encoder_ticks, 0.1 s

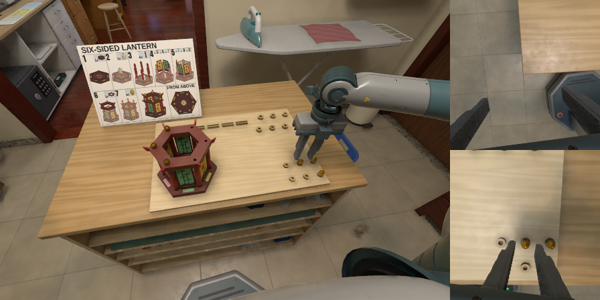R joints 79 71 -86 127 -97 87 -111, 456 -373 60, 0 0 -100, -22 -98 0, 34. L joints -10 113 14 127 110 -80 40, 409 442 229, 0 0 -100, 0 -100 0, 128. Torso joints 657. Base. Head -14 50. Camera 128 -19 578, 62 -16 -77, -25 -97 0
2945,2853,1068,3489,944,3036,779,34,1937,3329,2212,3490,3303,1140,2501,128,657,0,0,2048,1885,2621

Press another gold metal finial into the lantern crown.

2914,2849,1055,3482,910,3007,780,34,1937,3329,2212,3490,3303,1140,2501,128,657,0,0,2048,1886,2621
